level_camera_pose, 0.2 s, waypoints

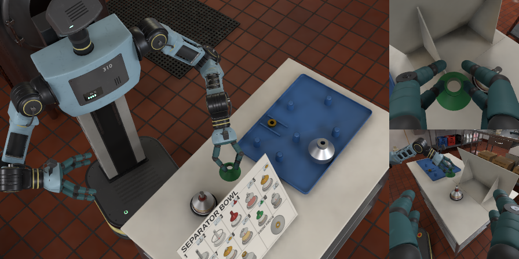R -439 1284 710, 91 37 20, 23 -3 -97, 112, tips 19 -66 131, 19 66 131, -19 66 131, -19 -66 131. L -13 1462 825, 15 60 -78, -98 0 -18, 21, tips 19 18 131, 19 -19 131, -19 -20 131, -19 20 132. Base. Camera 1627, -8 83 56, 100 9 0
R390821428591537520523497403112t500500500i500500500m500500500r500500500 L497866456515560422402500482021t500500500i500500500m500500500r500500500 B500500500

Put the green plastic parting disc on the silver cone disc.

L472867439493560421400500509022i500501500m500513496r500488496
